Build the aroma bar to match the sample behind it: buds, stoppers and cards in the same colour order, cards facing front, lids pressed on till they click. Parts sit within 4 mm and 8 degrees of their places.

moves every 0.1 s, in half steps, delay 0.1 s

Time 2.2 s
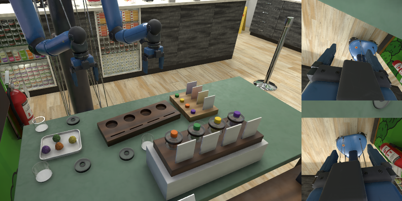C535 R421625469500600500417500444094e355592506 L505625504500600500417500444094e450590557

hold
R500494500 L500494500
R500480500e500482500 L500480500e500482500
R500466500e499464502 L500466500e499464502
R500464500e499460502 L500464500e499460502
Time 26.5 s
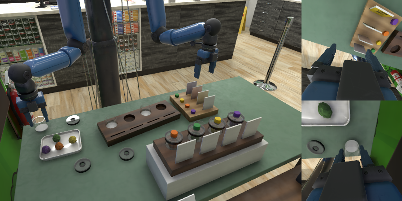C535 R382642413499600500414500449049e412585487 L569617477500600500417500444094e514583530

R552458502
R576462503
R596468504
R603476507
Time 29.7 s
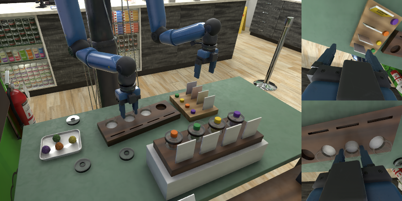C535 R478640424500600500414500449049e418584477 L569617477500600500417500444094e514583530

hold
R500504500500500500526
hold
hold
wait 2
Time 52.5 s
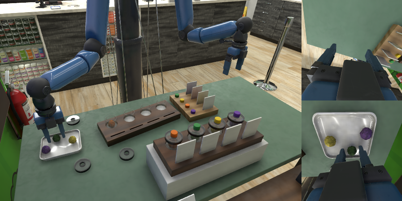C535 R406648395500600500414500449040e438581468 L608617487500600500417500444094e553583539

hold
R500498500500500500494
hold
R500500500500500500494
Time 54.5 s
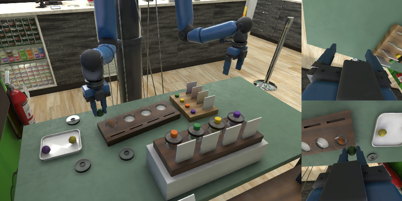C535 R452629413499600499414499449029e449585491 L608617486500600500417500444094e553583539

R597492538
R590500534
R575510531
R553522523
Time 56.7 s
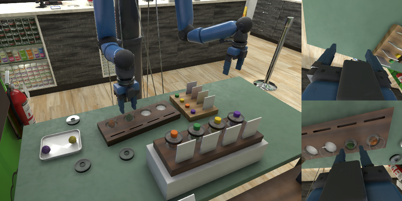C535 R476632423500600500414500449046e448585497 L608617487500600500417500444094e553583539

R431486462
R417494453
R410502450
R408508449
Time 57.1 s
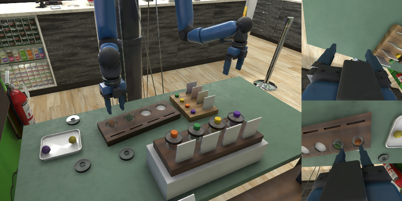C535 R462629415501600500414501449046e449585493 L608617487500600500417500444094e553583539

R410512450
R410512450
R410516450
R411520451
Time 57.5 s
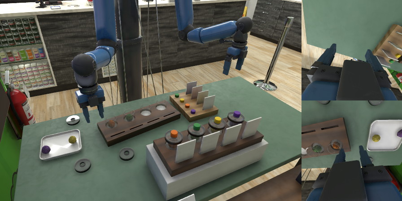C535 R442631404501600500414501449046e449584483 L608617487500600500417500444094e553583539

R419524455
R429528460
R451530472
R472528484
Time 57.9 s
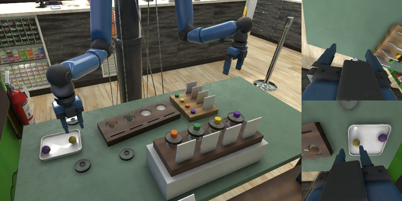C535 R425637394501600500414501449046e444582472 L608617486500600500417500444094e553583539

R488518493
hold
hold
hold
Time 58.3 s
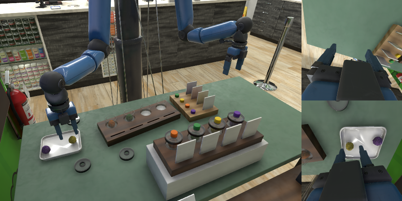C535 R421641392500600500414500449046e443582469 L608617486500600500417500444094e553583539

hold
hold
R508518503
R512534507
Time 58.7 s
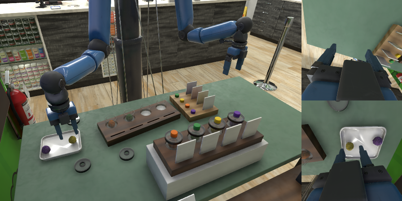C535 R421641392500600500414500449046e443582469 L608617486500600500417500444094e553583539

R508536506
R503530502
R502518501
hold
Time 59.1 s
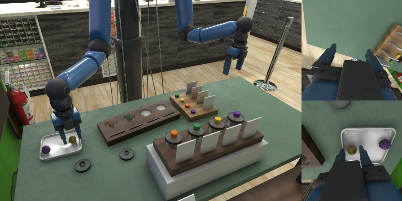C535 R423648393500600500414500449046e443582470 L608617487500600500417500444094e553583539

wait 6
R500498500500500500494
hold
hold
hold
hold
hold
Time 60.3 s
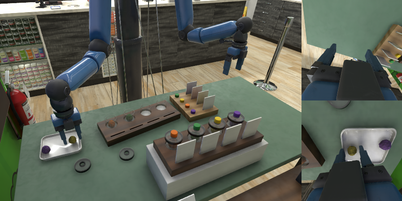C535 R423648393500600500414500449046e443582470 L608617487500600500417500444094e553583539

hold
R500500500500500500494
hold
R500500500500500500494
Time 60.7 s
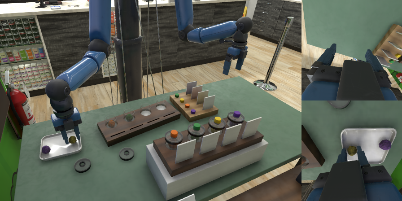C535 R423648393500600500414500449034e443582470 L608617487500600500417500444094e553583539

hold
R500500500500500500494
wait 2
R502490501
R502470501
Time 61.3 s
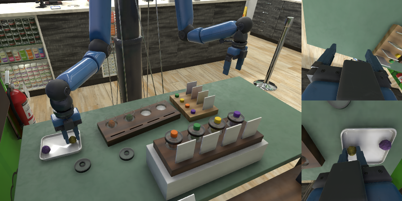C535 R423648393500600500414500449029e443582470 L608617487500600500417500444094e553583539

R508456506
R522452514
R544452524
R566456536
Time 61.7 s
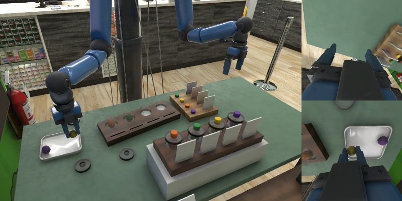C535 R425640394500600500414500449029e444583472 L608617486500600500417500444094e553583539

R577464545
R584472548
R588480550
R589484549
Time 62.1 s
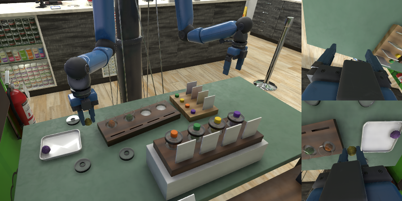C535 R441632403499600499414499449029e449584483 L608617487500600500417500444094e553583539

R589488549
R590490550
R589492552
R589492552
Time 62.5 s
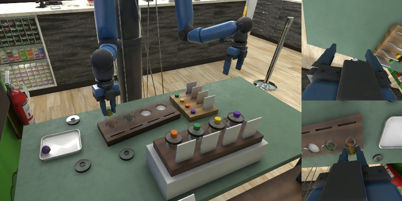C535 R461629414499600499414499449029e449585492 L608617487500600500417500444094e553583539

R590492550
R590494550
R587500548
R581506545
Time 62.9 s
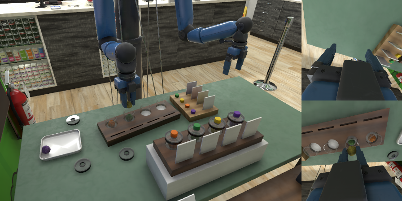C535 R483627427499600499414499449029e447585497 L608617487500600500417500444094e553583539

R567514537
R548522527
R529530515
R511536506
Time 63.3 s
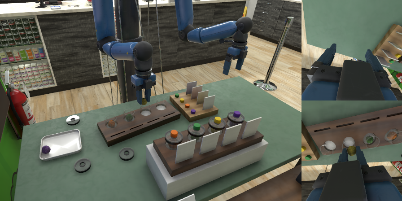C535 R494630434500600500414499449029e446585496 L608617487500600500417500444094e553583539

R502530501
hold
R500502500
hold
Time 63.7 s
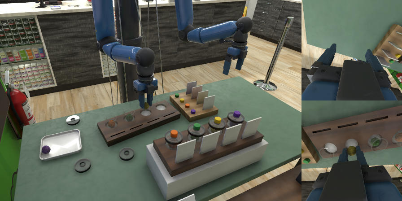C535 R496636434500600500414500449029e446585497 L608617486500600500417500444094e553583539

hold
R500500500500500500517
hold
hold
hold
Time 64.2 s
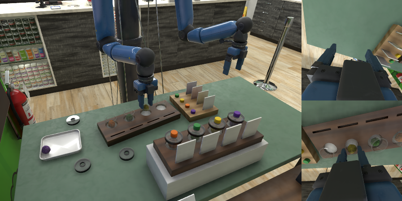C535 R496636434500600500414500449043e446585497 L608617487500600500417500444094e553583539

hold
hold
hold
hold
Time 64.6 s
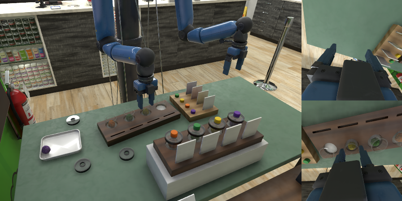C535 R496636434500600500414500449046e446585497 L608617487500600500417500444094e553583539

R494482498
R485464491
R463464479
R442472467
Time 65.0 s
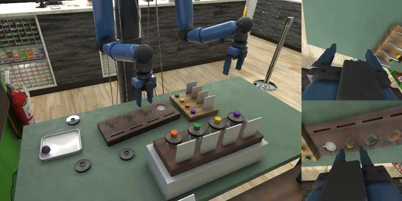C535 R494631433500600500414500449046e446585497 L608617487500600500417500444094e553583539

R422484457
R409492447
R405500443
R402506444
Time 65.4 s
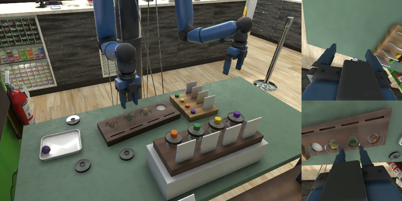C535 R476628423501600500414501449046e448585497 L608617487500600500417500444094e553583539

R402508444
R402508444
R402508444
R402508444
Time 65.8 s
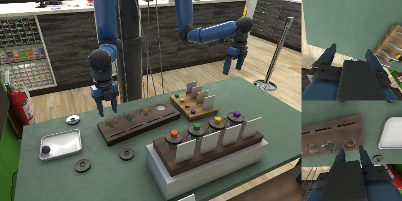C535 R455629411501600500414501449046e450585490 L608617487500600500417500444094e553583539

R403508442
R403508442
R402510444
R402510444
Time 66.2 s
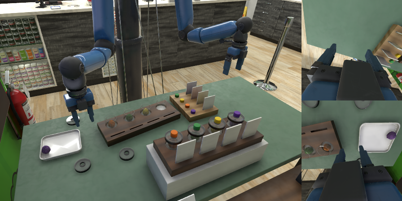C535 R434631398501600500414501449046e447584478 L608617487500600500417500444094e553583539

R400510443
R403512445
R409518447
R420524453
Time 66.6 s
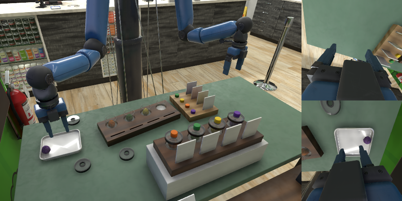C535 R413634387501600500414501449046e440580464 L608617487500600500417500444094e553583539

R443528466
R468528480
R486518492
hold
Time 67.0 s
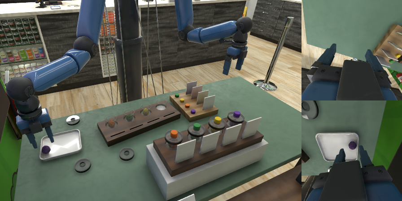C535 R402640380501600500414501449046e433575454 L608617486500600500417500444094e553583539

R500500500
hold
R500502500
R498518499
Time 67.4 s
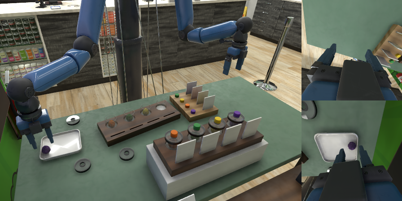C535 R402641380500600500414500449046e433575453 L608617487500600500417500444094e553583539

R498534499
R500536497
R501528498
R500516500
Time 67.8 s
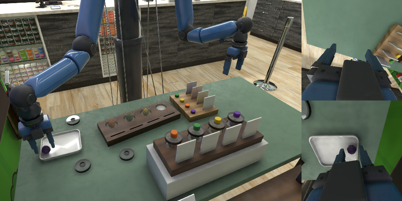C535 R402648380500600500414500449046e432574452 L608617486500600500417500444094e553583539

hold
hold
hold
R502500501500500500494
hold
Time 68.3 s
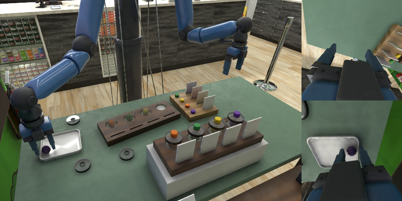C535 R402648380500600500414500449046e432574452 L608617487500600500417500444094e553583539

hold
hold
R499498502500500500494
hold
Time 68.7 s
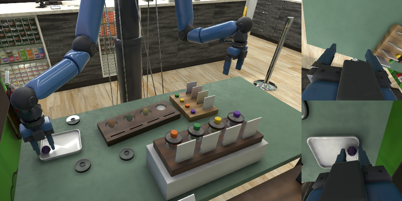C535 R402649380500600500414500449035e432574452 L608617486500600500417500444094e553583539

R500500500500500500494
hold
R500500500500500500494
hold
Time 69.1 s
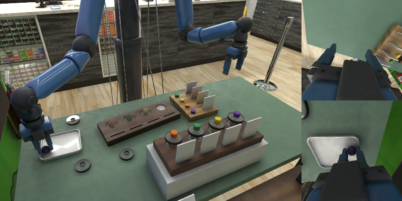C535 R402648380500600500414500449028e432574452 L608617487500600500417500444094e553583539

R500496500
R502480501
R506462505
R523454513
